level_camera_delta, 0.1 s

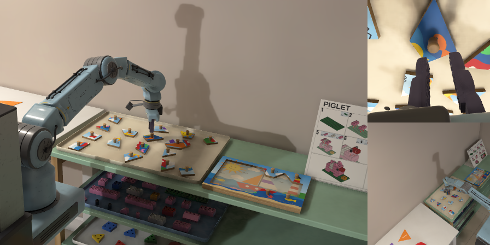R -83 803 1819, -1 100 -1, 19 -1 -98, 22. Base. Camera 859, 3 39 92, 100 -7 0

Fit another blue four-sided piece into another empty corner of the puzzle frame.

R502502500 B500500500
